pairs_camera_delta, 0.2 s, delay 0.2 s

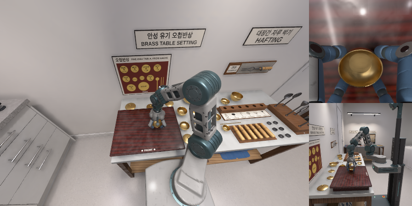R 20 153 792, 0 69 72, -71 -51 49, 74, tips 0 -47 157, 47 0 157, 0 46 157, -46 0 157. Base. Camera 782, 0 -69 -72

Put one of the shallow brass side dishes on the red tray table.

position x=-10 y=+7 z=+9 rotation rx=+0.2 ry=-0.3 rz=+0.2 grip=-1 thumb thumb_x=+0 thumb_y=-1 thumb_z=+0 index index_x=+1 index_y=+0 index_z=+0 middle middle_x=+0 middle_y=+2 middle_z=+0 ring ring_x=-2 ring_y=+0 ring_z=+0 | base forward=+0 left=+0 turn_left=+0.0
